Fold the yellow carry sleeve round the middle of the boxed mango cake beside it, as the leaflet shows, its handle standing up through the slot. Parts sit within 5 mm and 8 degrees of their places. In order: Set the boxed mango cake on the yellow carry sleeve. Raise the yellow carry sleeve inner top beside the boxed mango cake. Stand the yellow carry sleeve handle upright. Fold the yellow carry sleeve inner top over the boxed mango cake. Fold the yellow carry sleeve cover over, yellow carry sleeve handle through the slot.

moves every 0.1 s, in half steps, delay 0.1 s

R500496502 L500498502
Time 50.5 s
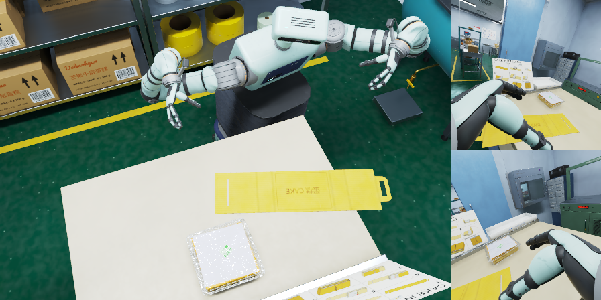C557 R462773459569552450442500419080t513490603i518589604m503590605e417815523 L605749478414549487490509599081t513510603i518411604m503411605e669785548

R500490504e496482524 L500490506e500492506
R498476508498500500500e489450570 L498472510498500500500e498470516
R496458512e488418594 L496454512e492452520
R496446512498500498500e488398590 L496444512498500498500e490440520
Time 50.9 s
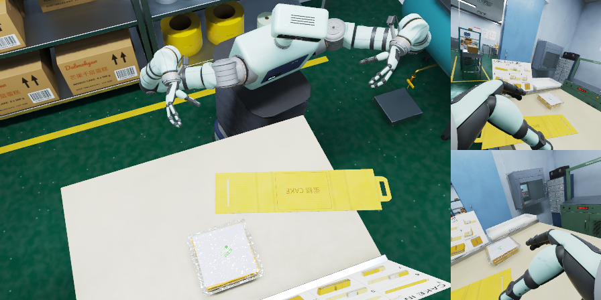C557 R462768459569552450442499419080t513490603i518589604m503590605e416805536 L604744479414549486490509599081t513510603i518411604m503411605e669778551

R498448506e491398572 L498448506e488442518
R500454500e491408552 L502456500e490452514
R502460498e491418540 L504462496e490456512
R502462500e493422534 L502462498e490458512
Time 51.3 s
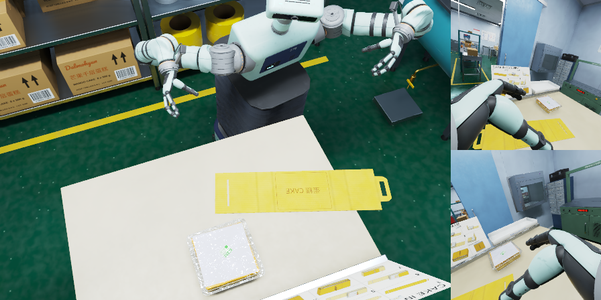C557 R462757460570551450442499419080t513490603i518589604m503590605e414784549 L604733479414550486490510599081t513510603i518411604m503411605e666766555

R500462502e493422530 L500462500e490458512
R500462502e494418528 L500464502e490458512
R502464500500500502500e494412526 L502468498e490460512
R504476498e494420522 L504480496502500502500e492470510
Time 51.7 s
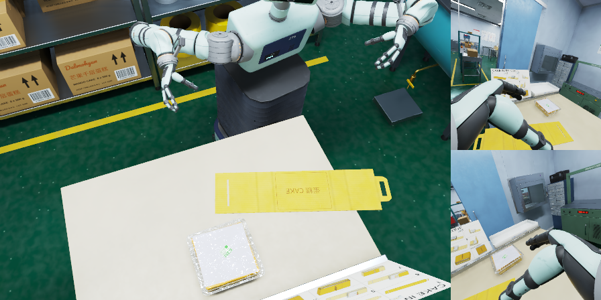C557 R462749460569552450442499419080t513490603i518589604m503590605e413765556 L604725479414550486490510599081t513510603i518411604m503411605e664756557

R504490496e500446516 L504494496
R502498498e502476508 L504502498
Re502496500
R500494502500500500500
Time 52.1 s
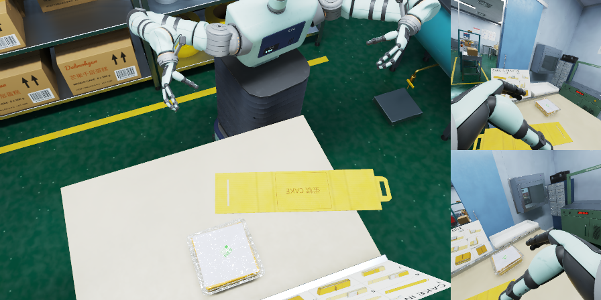C557 R462749458569552450442499419080t513490603i518589604m503590605e412758559 L605726477414549487490509599081t513510603i518411604m503411605e663755558

hold
hold
B501494497
B503483493
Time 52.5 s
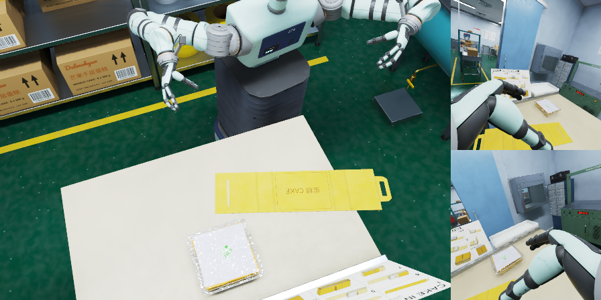C557 R462748459569552450441499419080t513490603i518589604m503590605e412758559 L604725478414549487490509599081t513510603i518411604m503411605e662755557

L492496496 B505472488
B506462483
B508453480
B509446477
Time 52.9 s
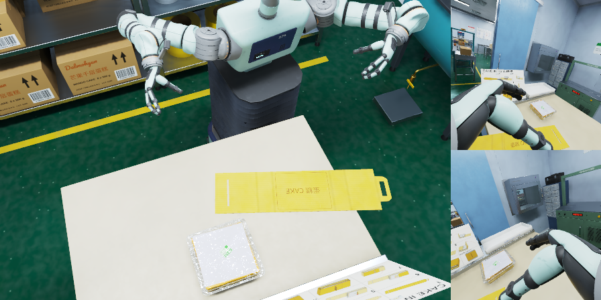C557 R442748452566552447438499422080t513490603i518589604m503590605e398758554 L585725464413549491495509599081t513510603i518411604m503411605e648755540

B509441474
B510438473
B510437473
B509439473
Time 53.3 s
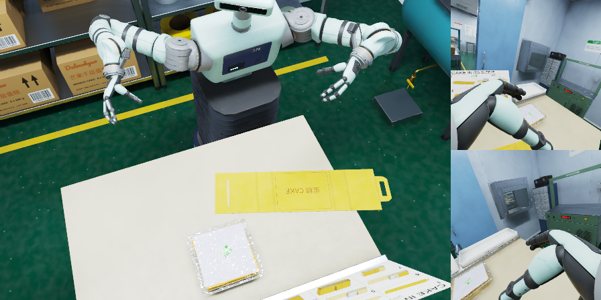C557 R410749443562552441431499427080t513490603i518589604m503590605e374758549 L553725443413549498503509600081t513510603i518411604m503411605e622755515

B509443475
B509449478
B507457481
B505467485
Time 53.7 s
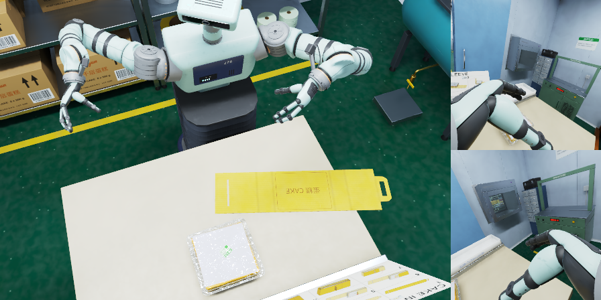C557 R381749438558552437427500432080t513490603i518589604m503590605e353758547 L524725428413549505510509599081t513510603i518411604m503411605e599755495

B504478490
B502489496
hold
hold
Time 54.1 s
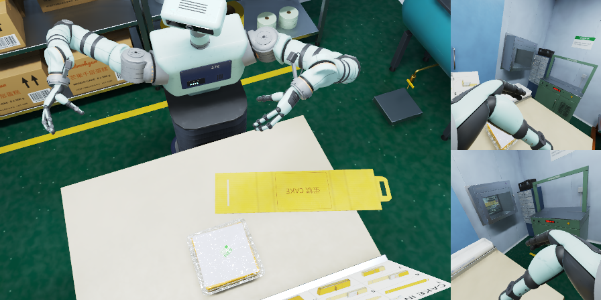C557 R374749437557552436425499433080t513490603i518589604m503590605e348758546 L517725425413549506512509599081t513510603i518411604m503411605e592755491

hold
hold
hold
hold
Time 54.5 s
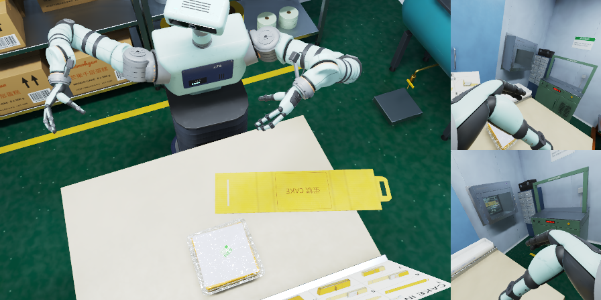C557 R374749437557552436425499434080t513490603i518589604m503590605e348758546 L517725425413549506512509599081t513510603i518411604m503411605e592755490

hold
hold
E504502
E524514
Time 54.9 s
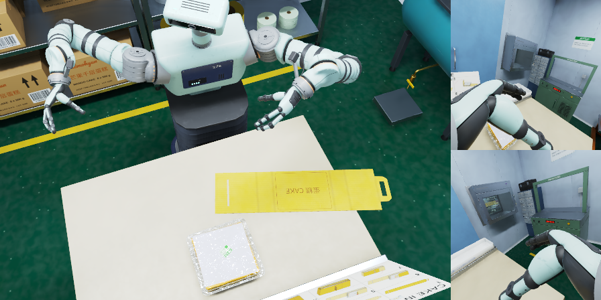C557 R374748438556552436425499433080t513490603i518589604m503590605e348758546 L517725425413549506512509599081t513510603i518411604m503411605e592755490

E554531
E584549
E600558
E597556
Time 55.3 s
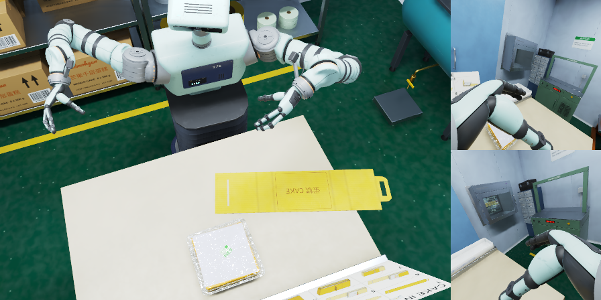C557 R374748438557552436425499433080t513490603i518589604m503590605e348758546 L517725425413549506512509599081t513510603i518411604m503411605e592755490

E574543
hold
hold
hold
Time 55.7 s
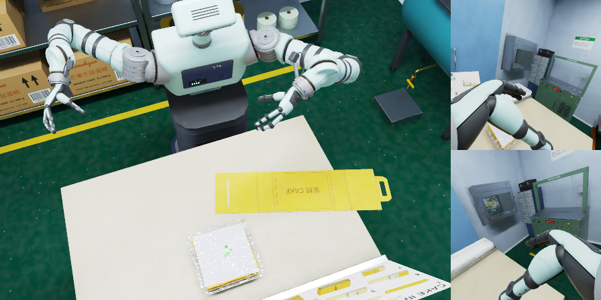C557 R374748438556552436425499433080t513490603i518589604m503590605e348758546 L517725425413549506512509599081t513510603i518411604m503411605e592755490

hold
hold
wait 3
R497500501499500497500
R493506497500498496500e495516492
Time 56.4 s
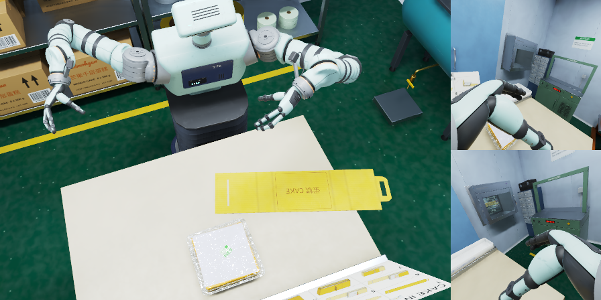C557 R374749437557552436425500433080t513490603i518589604m503590605e348759546 L517725425413549506512509599081t513510603i518411604m503411605e592755490

R488512491501498492500e489528483
R484518485500496489500e488540476
R482528478499494485500e487552472
R487538472500492483500e487562461
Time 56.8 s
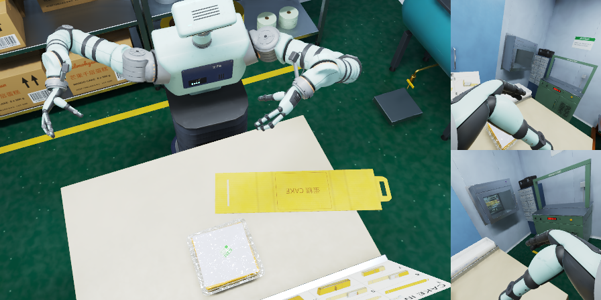C557 R372752435562547438428505431080t513490603i518589604m503590605e345768542 L517725425413549506512509599081t513510603i518411604m503411605e592755490

R493544463500490483500e487570455
R502552456503488482500e490572441
R514558445503482482500e494574430 Le500500500
R530562437502478484500e500572415
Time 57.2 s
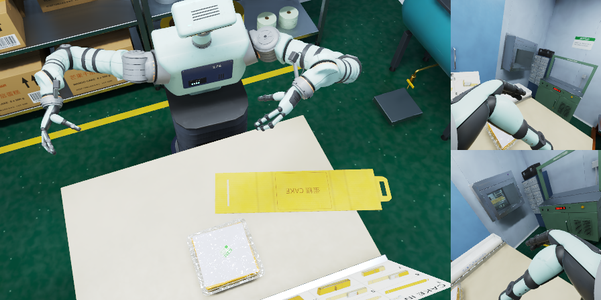C557 R371764425574537444436515425080t513490603i518589604m503590605e343784529 L517725425413549506512509599081t513510603i518411604m503411605e592755490

R550564429503476486500e506568404
R571564424504472489500e514564394
R593558424505466493500e521556386
R611552426503464499500e531546379
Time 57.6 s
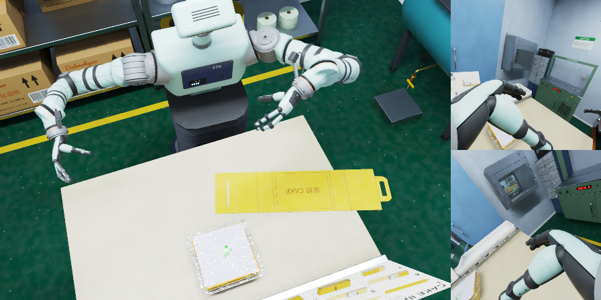C557 R384778408588530463455523413080t513490603i518589604m503590605e345799506 L517725425413549506512509599081t513510603i518411604m503411605e592754491

R625542429500464504500e536530377
R635534437498462510500e542512377
R637526447494462515500e547500381
R634516456492462521500e549486386
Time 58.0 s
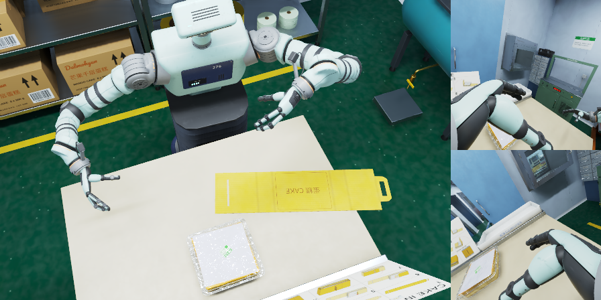C557 R411788393594534490482522404080t513490603i518589604m503590605e353803479 L517725425413549506512509599081t513510603i518411604m503411605e592754491

R627510464491464524500e551474393
R615506473488468526500e550464406
R602502479487472529500e549458416
R586500481485476529500e545452425
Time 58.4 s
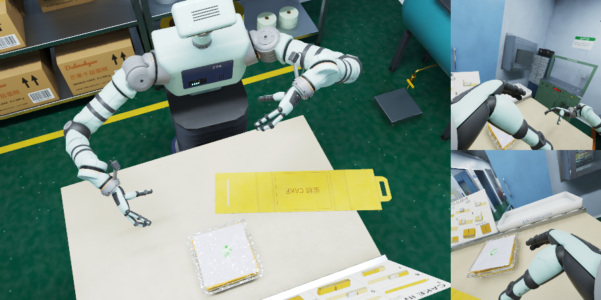C557 R438792384585551512506514401080t513490603i518589604m503590605e363795457 L517725425413549506512509599081t513510603i518411604m503411605e592754491

R568496483485478529500e542450439
R555494484485482529500e539450448
R541492488486486525500e533454459
R530492488488488521500e529460468
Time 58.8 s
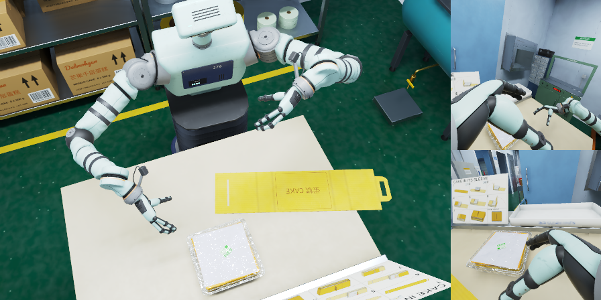C557 R452793380569570519519508402080t513490603i518589604m503590605e370784445 L517725425413549506512509599081t513510603i518411604m503411605e592755491

R521490489489492519500e524466475
R514490492490494515500e520474482
R507492494492496510500e513482488
R503494497e509490493
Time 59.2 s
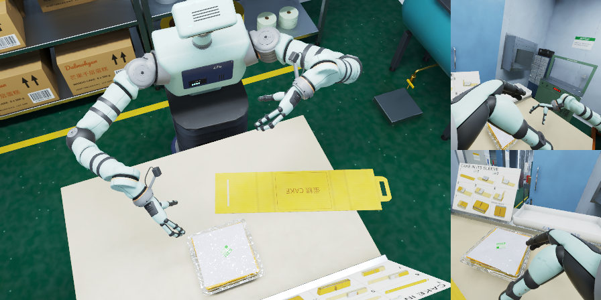C557 R456792377557580518525504403080t513490603i518589604m503590605e374778441 L517725425413549506512509599081t513510603i518411604m503411605e592754491

hold
R499496502500500500500
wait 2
R500496504
hold
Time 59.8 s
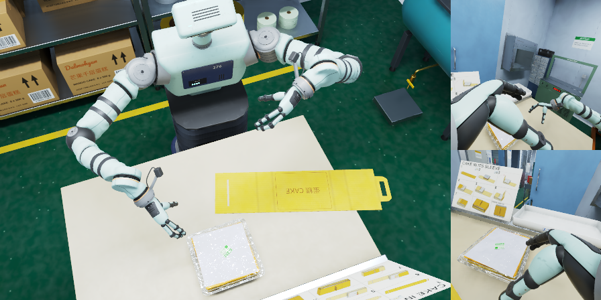C557 R456792376556581517525503403080t513490603i518589604m503590605e374777441 L517725425413549506512509599081t513510603i518411604m503411605e593754491

R501500498 L500508496501498498500
R501504492 L503530482501494496500
R502510484 L504554465503492493500
R502516477 L507574453504488489500
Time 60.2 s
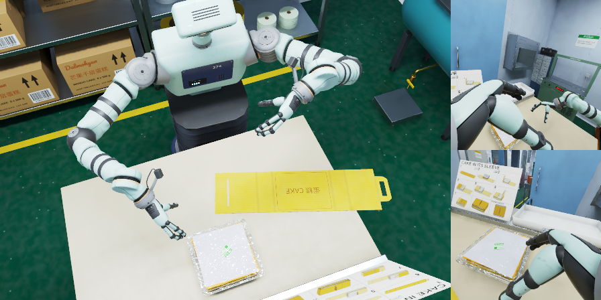C557 R456794374556581517525503403080t513490603i518589604m503590605e375778440 L518732420415552504509507599081t513510603i518411604m503411605e592757490

R504518474 L508588445505486487500
R504518472 L507594441506484485500
R502520471 L508598439506482485500
R502522471 L508598439506482485500
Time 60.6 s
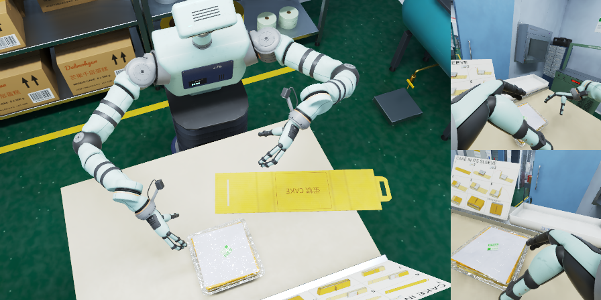C557 R457799367556581518526504403080t513490603i518589604m503590605e380781438 L519754406420561496498503600081t513510603i518411604m503410605e590763486

R502520471 L508598439506484485500
R505520470 L509600437505484487500
R505520470 L509598437505482487500
R502520471 L509598437506482485500
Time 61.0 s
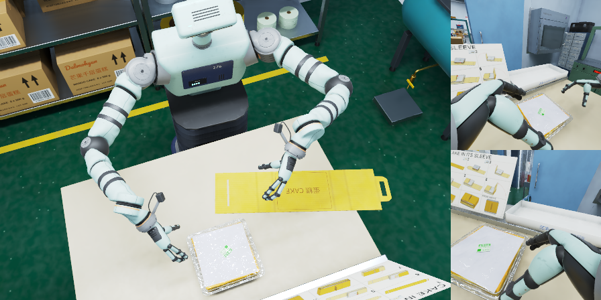C557 R457804360556581518526504403080t513490603i518589604m503590605e386784435 L521777392428569490486499599081t513510603i518411604m503410605e585771480

R502520473 L507598436506482485500
R504520472 L507598436506482485500
R504518472 L506592438504484484500
R503516475 L507584443503484486500
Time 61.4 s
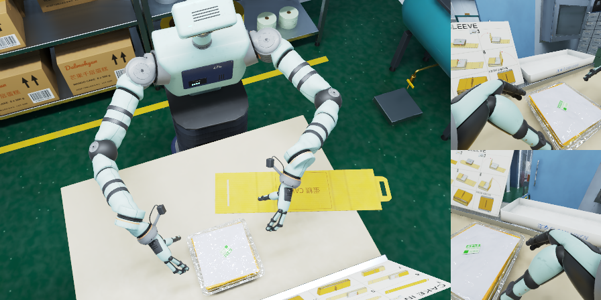C557 R458809353556581518526504403080t513490603i518589604m503590605e393785433 L522799377438577486474497597081t513510603i518411604m503410605e575777473

R503512482 L506568455504486491500
R502508488 L505548470501490492500
R502502494 L503528482500494494500
hold
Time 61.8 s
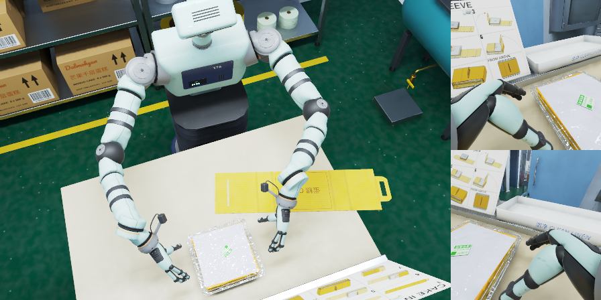C557 R458812349557581518526503403080t513490603i518589604m503590605e398785431 L523812369443581483467496594081t513510603i518411604m503410605e567781468

R499496504499502502500
hold
L501496503
R504510501500498500500 L497512501500498500500
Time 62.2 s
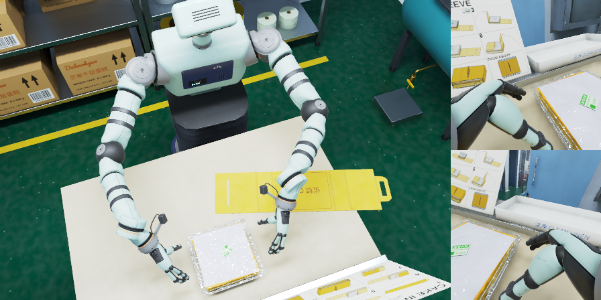C557 R458812349556581517525503403080t513490603i518589604m503590605e398785431 L523812368444581483467497594081t513510603i518411604m503410605e567781468

R511538500 L491538501500496500500
R517554500498496499500 L485554499
R516554502 L482556497498496499500
R519540505500498500500 L480540497
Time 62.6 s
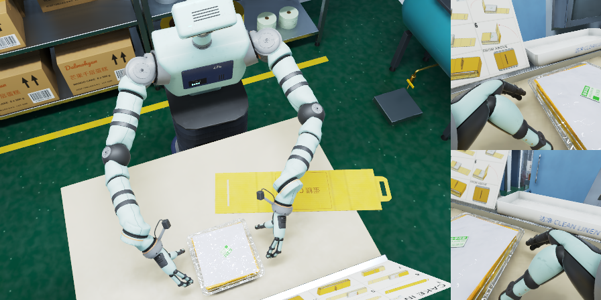C557 R461823348556581518527503404080t513490603i518589604m503590605e403790431 L520823367444581481465497593081t513510603i518411604m503410605e563786468

R522518510 L478518496
R521502512 L480502497
R519496511 L480496497
R514484509 L485486499
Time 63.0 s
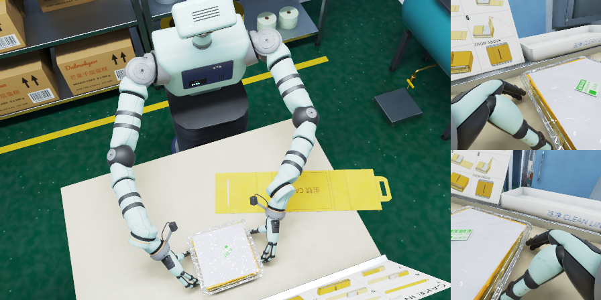C557 R465826349556581519528503404080t513490603i518589604m503590605e405791432 L515826366444581481464497593081t513510603i518411604m503410605e559788466

R506464507 L495466502
R502450505 L499450504
R502446507 L500446504
R500458506t503499500 L500458506500500500500
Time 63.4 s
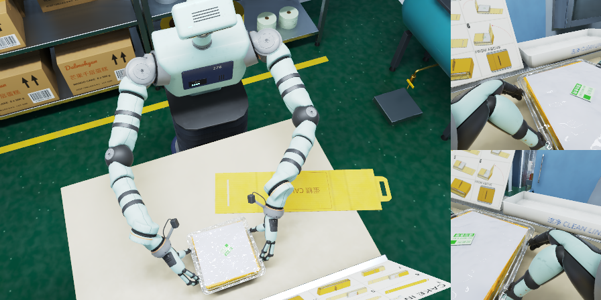C557 R466818349556581519527503404080t511490603i517589604m503590605e403788431 L515818365445581481464497593081t511510603i517411604m503410605e560784465

L498478506t502501500
R500492504 Lt503501500i502500500
Rt503499500i502500500
R502494505
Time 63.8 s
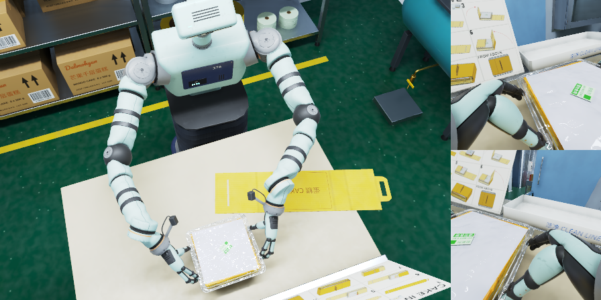C557 R466816349556581519528503404080t511489603i517589604m503590605e403787431 L515816365445581481464497593081t512510603i517411604m503410605e560783465

Rt504500500 Lt503501500
R508494514i502501500 L505494510
R520496527500502500500 L519496522500502500500t504501500i502499500
R537498544499504502500t504499500 L536496535500506500500
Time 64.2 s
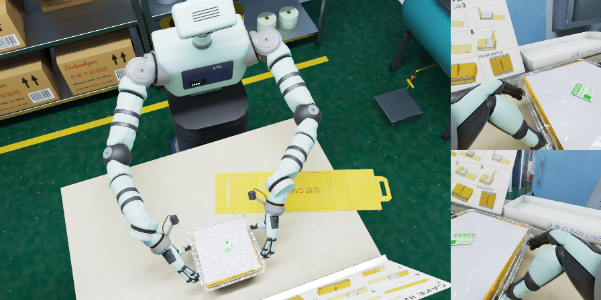C557 R468816351556581518527503404080t512490603i518589604m503590605e402788431 L517816367445581481464497593081t512510603i518411604m503410605e563784467

R553498563500508500500 L553496548499508502500e556504534
R564498575500508500500 L564498558499510502500t504501500
R570498582500508500500 L569500562500510500500
R572498582501508498500t505499500 L570498563500510500500
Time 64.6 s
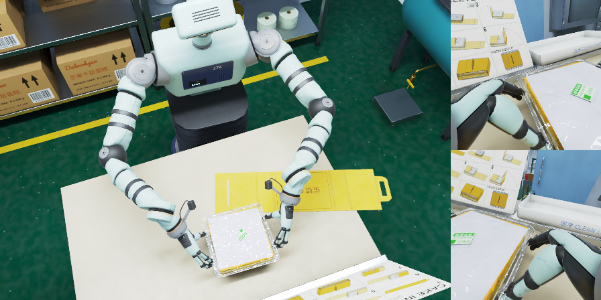C557 R481817365556581514521503402080t512489603i518589604m503590605e398791433 L531817378443581484470498595081t512511603i518411604m503410605e578785476

R572498582501508498500 L570500565502510501500
R572500582500510500500 L570500563502510501500t505500500
R571500584500510500500 L570500563500512500500
R573500585500508500500t505500500e546514498 L569500562500512500500
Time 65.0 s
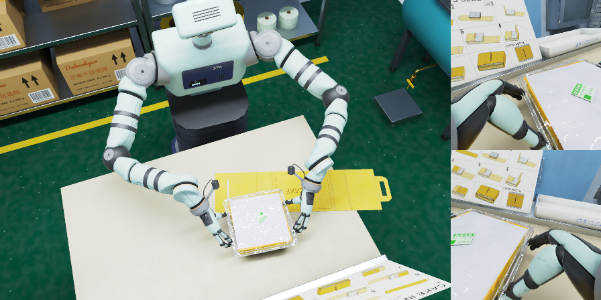C557 R497817382558581510513503401080t512489603i518589604m503590605e402794433 L548818391442581489477498597081t512510603i518411604m503410605e590785490

R572502582500508500500e554514499 L569500562500510500500
R572500582501510498500t505500500 L568498564502510501500
R572500582501510498500 L568498564502510501500
R572500582500508500500 L569500562500510500500t505501500
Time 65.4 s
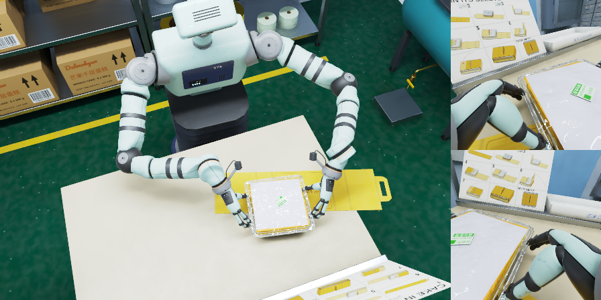C557 R513819398559581506506503400080t513489603i518589604m503590605e414799434 L564818404441581493484497599081t512510603i518411604m503410605e598784503

R572500582500508500500t505500500i502501500 L569500562500512500500
R565500576500510500500 L562500557500510500500
R556498566500508500500e569506515 L552498549500508500500
R544498553500506500500 L540498541501506498500
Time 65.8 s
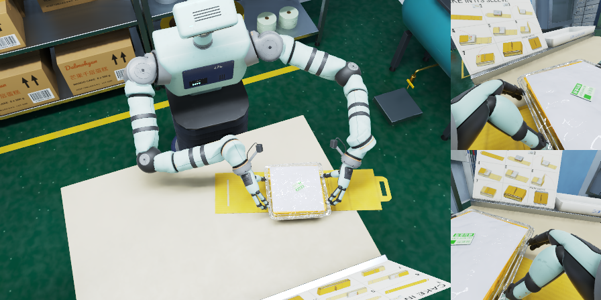C557 R528819413559581502499503400080t513490603i518589604m503590605e429802436 L579819415441581497492498600081t513511603i518411604m503410605e602784514

R528498538 L527496530501506498500
R516496525500502500500 L515496518
R508496512t505499499 Lt504500500
hold
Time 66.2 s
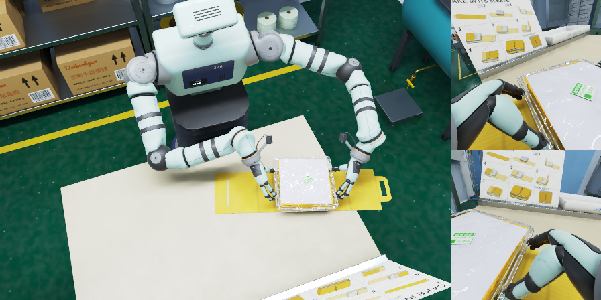C557 R533820418559581501497503400080t514490603i518589604m503590605e435803438 L584820419441581499494498600081t513511603i518411604m503410605e603784516

Rt505500499i502500500
Rt504500500
Rt501501500 L495494502500500500500
Rt503501500 Lt503499500
R497500501t501502500 L493500502
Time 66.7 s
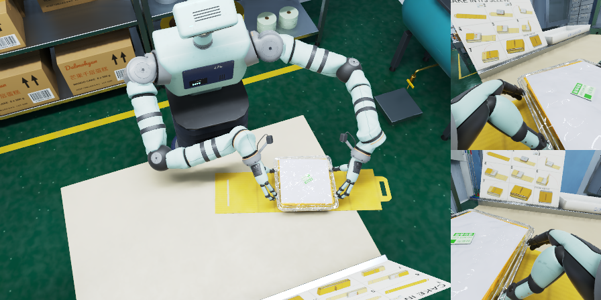C557 R533820418559581501497503400080t514490602i518589604m503590605e435803438 L584820419441581499494497600081t514511603i518411604m503410605e603784516

R494512498t503502500 L491512496
R493520495 L489520496t504499500
R495520496t502502500 L493518497
R493512502t501502500 L502510501t504499500
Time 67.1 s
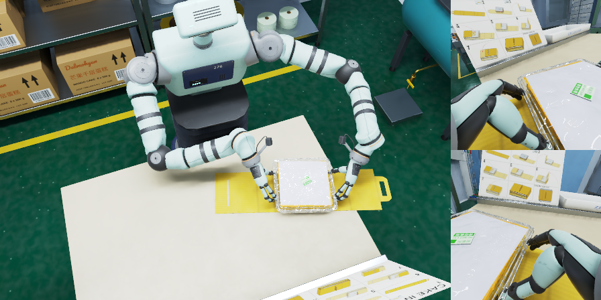C557 R532824417559581501497503400080t514491602i518589604m503590605e434805439 L583824418441581499494497600081t514510603i518411604m503410605e602786515

R478502502t499503500 L516502504
R468490501t502500501 L526490505t502498499
R474470501t499497501i499501500e485488490 L524470505t498501500i499500500
R485450501i498501500e497476486 L518450504
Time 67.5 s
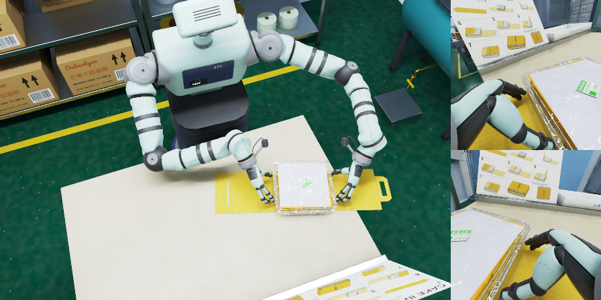C557 R528823418559581501497503400080t515493603i520588605m503590605e430805438 L588823418441581499494497600081t517508603i519411604m503410605e602785515

R489434502t500498500e505472487 L515432506
R490432505e509472486 L513430505i499500500
R492442504t499499500 L509440505t498501500
R495460502 L505460504
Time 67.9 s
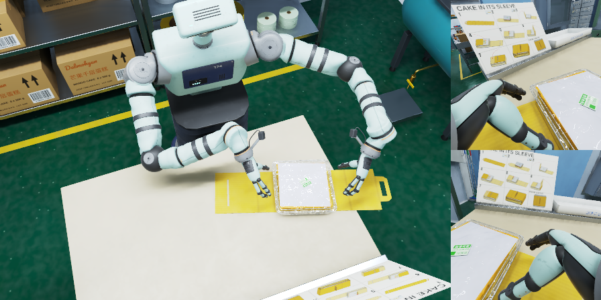C557 R526810418559581501497503400080t515490603i518588605m503590605e431799435 L591810419441581499494497600081t515510603i518411604m503410605e604779515

R497480501 L501478503
R499492502 L497492501
hold
hold
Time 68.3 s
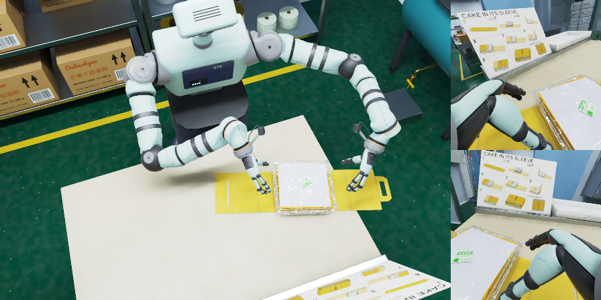C557 R526807418559581501497503400080t513489603i518588605m503590605e431798435 L592807419441581499494497600081t513511603i518411604m503410605e604778515

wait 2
R495494502 L497494503
L495492502
R495494502
hold
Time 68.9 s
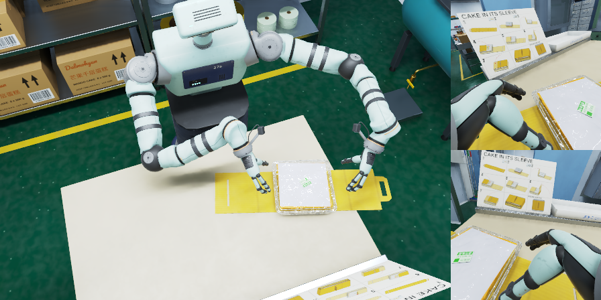C557 R525806418559581501497503400080t513489603i518588605m503590605e431798434 L592806419441581499494497600081t513511603i518411604m503410605e604778515

L497496503
hold
B500502499
B498508498
B495517496
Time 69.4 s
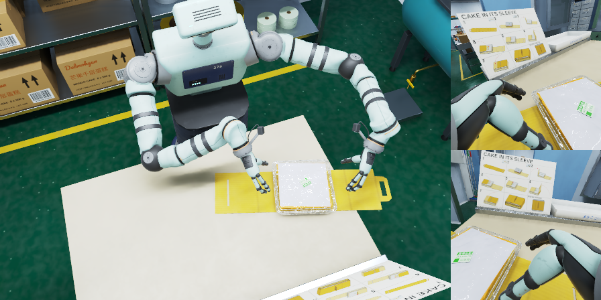C557 R525806418559581501497503400080t513489603i518588605m503590605e432798435 L592806419442581499494497600081t513511603i518411604m503410605e605778516

B492527494
B489537492
B487545490
B486551488
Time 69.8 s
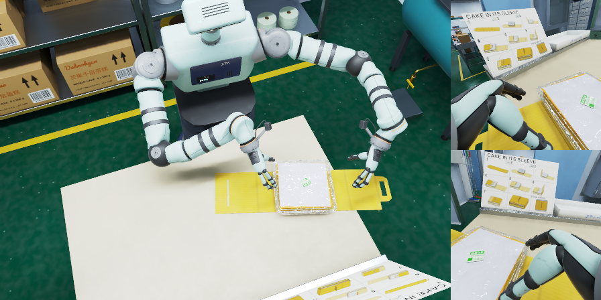C557 R534806425559581500495503400080t513489603i518588605m503590605e443798445 L601806424442581500496497600081t513511603i518411604m503410605e618777521

B484557487
B483561487
B483563486
B483564485
